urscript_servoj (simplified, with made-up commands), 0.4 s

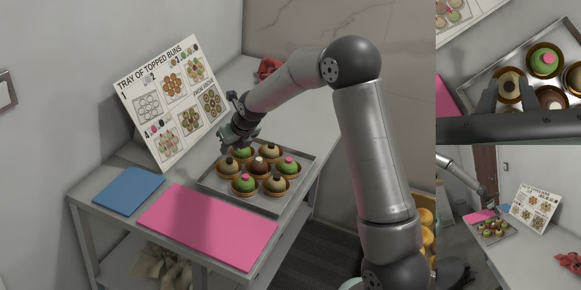R joints 25 27 3 108 -1 17 -1, 585 -226 97, 44 -17 -88, -36 -93 0, 30. Torso joints 471. Base. Camera -30 603 863, 50 -63 -59, -78 -62 0
servoj([0.4362, 0.4686, 0.0455, 1.8903, -0.0127, 0.2960, -0.0236])
rq_move(186)
set_torso([0.471])
set_base([0.000, 0.000, 0.0000])

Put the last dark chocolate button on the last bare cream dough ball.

servoj([0.4450, 0.2837, 0.0534, 1.8984, 0.0007, 0.4729, -0.0322])
rq_move(106)
